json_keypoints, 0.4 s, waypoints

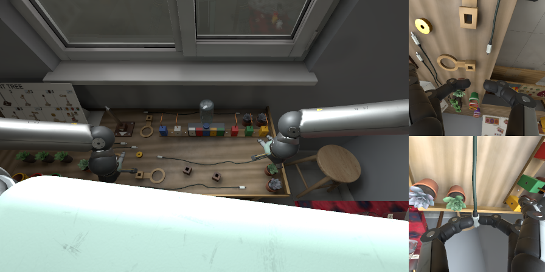R 420 -257 894, 28 -19 -94, 89 42 17, 6, tips 0 -14 128, 23 81 143, 0 9 130, -23 83 144. L 249 420 875, 2 37 -93, -99 -11 -7, 21, tips 0 20 129, 23 -103 129, 0 -18 130, -23 -103 129. Base. Camera 119 9 1554, 48 6 -88, 12 -99 0
{"right": {"points": [386.9, -233.2, 1006.7, 408.4, -262.1, 891.5, 431.4, -251.1, 896.0], "thumb": [0.0, -14.2, 127.8], "index": [23.0, 80.9, 143.4], "middle": [0.0, 9.4, 129.9], "ring": [-23.0, 83.3, 143.5]}, "left": {"points": [246.3, 375.3, 986.4, 228.6, 418.0, 873.8, 269.1, 422.5, 876.5], "thumb": [0.0, 20.2, 129.1], "index": [23.0, -102.8, 128.7], "middle": [0.0, -18.3, 130.5], "ring": [-23.0, -102.5, 128.9]}, "base": [0.0, 0.0, 0.000]}

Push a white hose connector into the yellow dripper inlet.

{"right": {"points": [385.9, -267.4, 1014.8, 421.8, -279.4, 900.5, 436.4, -266.7, 905.5], "thumb": [0.0, -1.2, 119.8], "index": [23.0, 76.7, 145.5], "middle": [0.0, -11.6, 114.9], "ring": [-23.0, 87.9, 140.4]}, "left": {"points": [246.3, 375.3, 986.2, 228.8, 418.0, 873.6, 268.9, 422.5, 876.4], "thumb": [0.0, 19.9, 129.0], "index": [23.0, -102.1, 128.6], "middle": [0.0, -17.8, 130.8], "ring": [-23.0, -102.7, 128.7]}, "base": [0.0, 0.1, 0.000]}
